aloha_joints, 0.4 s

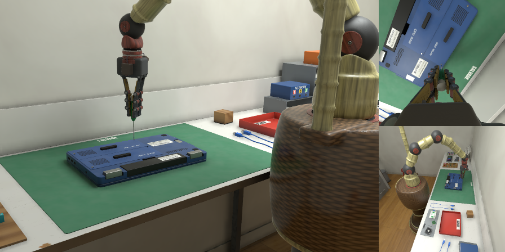R joints -26 30 29 74 0 46 -95, 624 289 134, 0 0 -100, 86 52 0, 13. Torso joints 266. Base. Camera -498 965 448, 74 -61 -27, -63 -78 2
[-0.451, 0.525, 0.506, 1.295, 0.004, 0.809, -1.665, 0.10, 0.266, 0.000, 0.000, 0.000]

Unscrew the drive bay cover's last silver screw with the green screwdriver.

[-0.456, 0.529, 0.510, 1.296, -0.002, 0.805, -2.633, 0.00, 0.266, 0.000, 0.000, 0.000]
